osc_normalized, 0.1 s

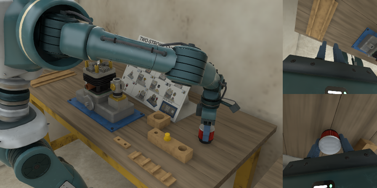R 481 -408 39, 0 0 -100, -86 -51 0, 54. L 316 471 261, 0 -1 -100, 23 -97 1, 22. Base. Camera -237 -821 619, 61 65 -46, 73 -69 0

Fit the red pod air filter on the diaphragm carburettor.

[-0.019, 0.062, 0.109, 0.000, 0.000, 0.000, 0.19, 0.000, 0.000, 0.000, 0.000, 0.000, 0.000, 0.61, 0.000, 0.000, 0.000]
